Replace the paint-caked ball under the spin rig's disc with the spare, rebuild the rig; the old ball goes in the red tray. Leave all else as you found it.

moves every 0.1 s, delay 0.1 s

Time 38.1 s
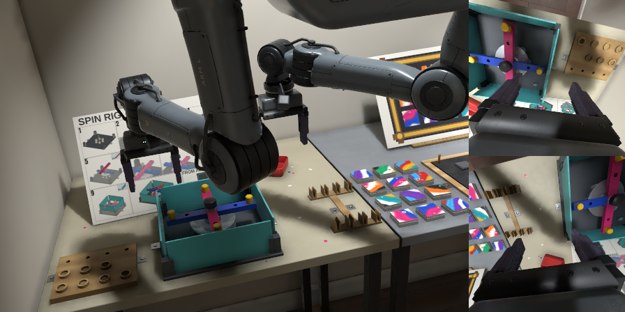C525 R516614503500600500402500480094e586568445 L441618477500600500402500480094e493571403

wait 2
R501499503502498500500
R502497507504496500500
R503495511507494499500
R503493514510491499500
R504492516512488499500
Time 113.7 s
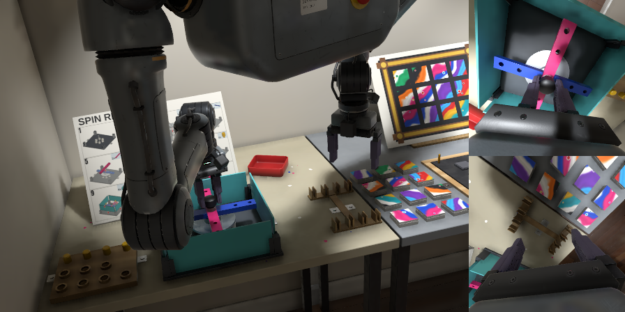C525 R559630502500600500583500444094e615522540 L469639485499600500411500455031e460589395

L501500500500447499500
L501500500500447500500
L501500500500447500500
L501500501501447500500
L501499501501451500500
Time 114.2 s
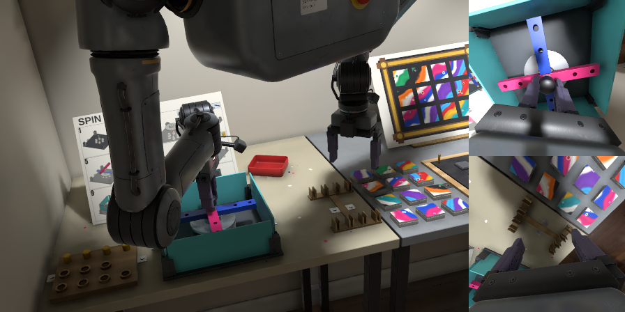C525 R559630502500600500583500444094e615522540 L469639485500600500493500400031e455589398

L501498500500470500500
L501498500500490500500
hold
hold
L500491500
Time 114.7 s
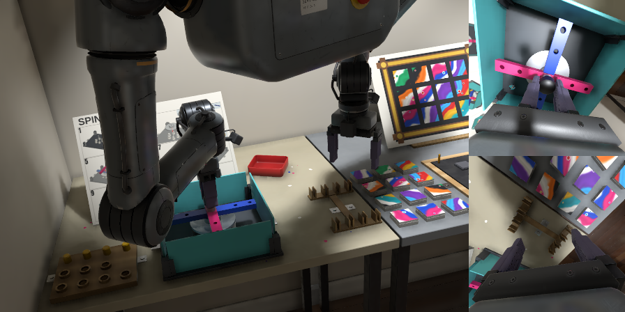C525 R559630502500600500583500444094e615522540 L469638485499600500529500404031e451589400

L498484499500502499500
L489486496500506499500
R498500500 L480493491499510500500
R489500498 L469498486500515500500
R478501497500500500497 L459501483500520500500
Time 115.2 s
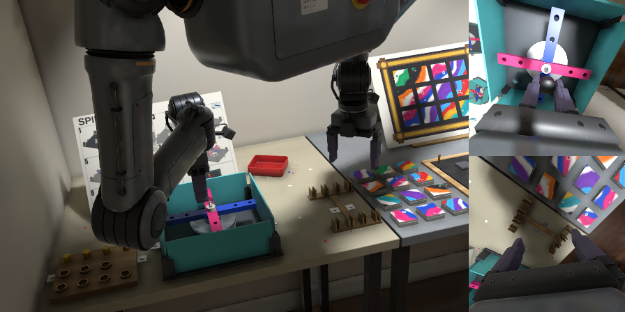C525 R558630502500600500583500444094e615522540 L463633483500600500518500402031e449588398

R465502495 L454502480500522501500
R455502494500500500494 L453501480500523501500
R448502493 L452501480500523501500
R446502493500500500492e418526519 L452502479500524500500
R447502492e420517512 L454503479500523500500
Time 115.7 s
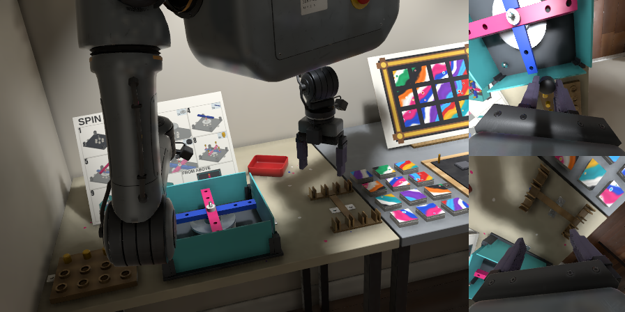C525 R535631497500600500583500444086e586536551 L438634470500600500475500403031e456587385

R447502493e421506507 L458506481500522501500
R446502493e423496503 L466515486500517501500
R446502493500500500495e431493497 L476524491500512501500
R447501493e440495491 L488534496500507501500
R447501492e443491488 L496539499
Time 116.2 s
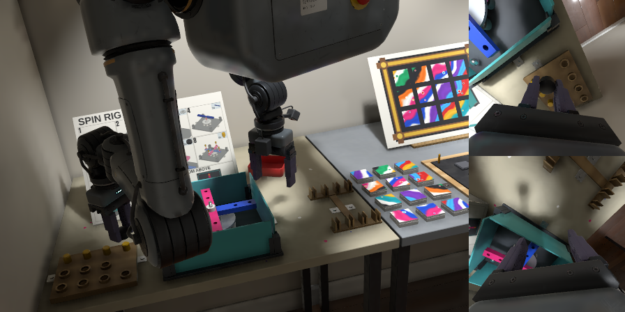C525 R506632492500600500583500444081e544539553 L420642461500600500445500416031e467588385

R447502493e449490486 L500533500500500500500
R447502493500499500496 L500523501
R449501493 L501516501
R455501493 L501511500
R466501495 L500506500
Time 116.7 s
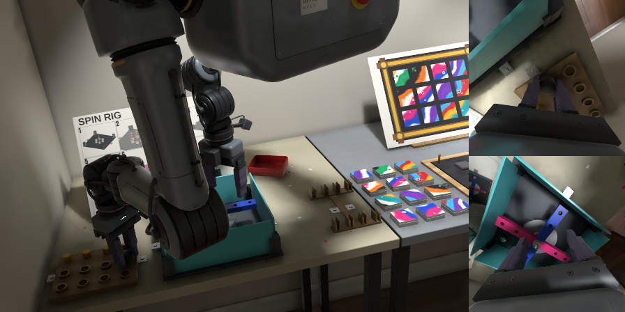C525 R477633487500600500583500445077e518536543 L420657461500600500445500417031e473588390

R478501497 L500502500500500500515
R489500499
hold
hold
L500501500
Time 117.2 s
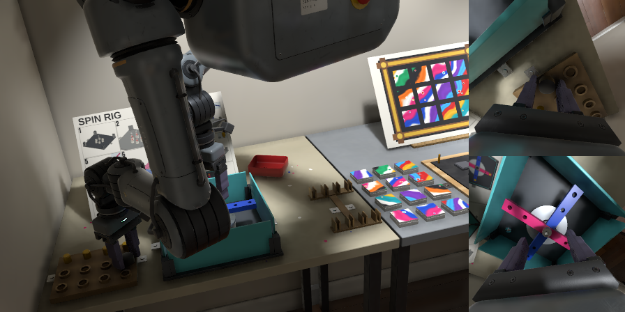C525 R469633485500600500583500445077e511537538 L420657461500600500445500417046e473588391

hold
hold
hold
R500510500500501500500
R500520499
R501523499
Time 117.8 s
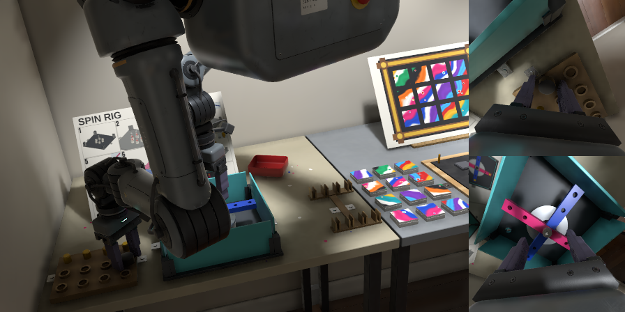C525 R469635486500600500583500444077e512538538 L420658461500600500445500417046e473588391

R501521500
R500518500
R500515500
R500509500
R500503500
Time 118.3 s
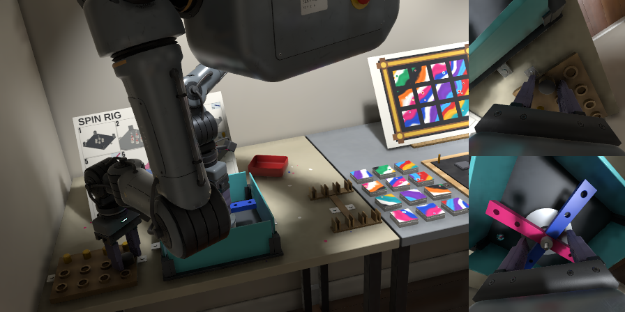C525 R469646485500600500583500444077e512543535 L420658461500600500445500417046e473588391

hold
hold
R500500500500500500460
R500500500500500500460
R500500500500500500460
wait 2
R500500500500500500460
